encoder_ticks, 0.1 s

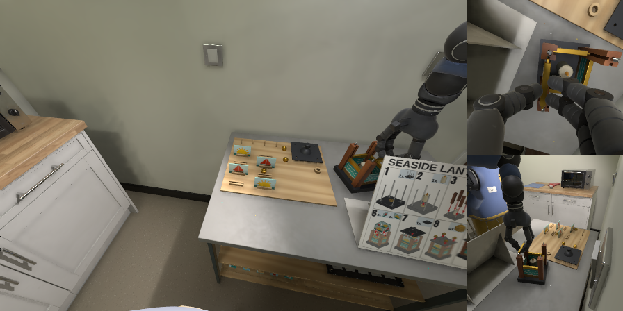R joints 126 46 -124 107 -77 18 117, 748 -348 179, 3 -4 -100, 87 49 1, 4, tips 0 -15 176, 15 13 178, -15 11 178. Torso joints 590. Base. Camera 135 20 612, 70 24 -68, 32 -95 -1
3477,2570,632,3263,1176,2250,3377,4,0,-15,176,15,13,178,-15,11,178,590,0,0,2048

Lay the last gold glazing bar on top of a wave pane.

3474,2566,633,3258,1176,2251,3376,0,0,3,168,15,-1,172,-15,-3,172,590,0,0,2048
